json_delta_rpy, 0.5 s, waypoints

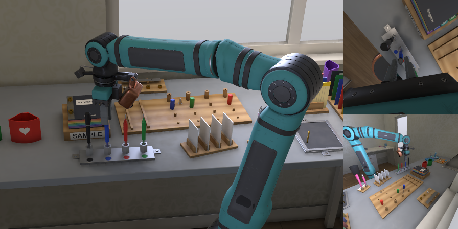R 214 393 136, -1 -1 -100, 100 -2 -1, 20. Camera -1189 -23 1047, 84 13 -52, 17 -98 3

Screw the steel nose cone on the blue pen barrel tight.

{"arm": {"position": {"x": 0.4, "y": -0.7, "z": 0.0}, "rotation": {"roll": -0.4, "pitch": 0.7, "yaw": 8.6}}}
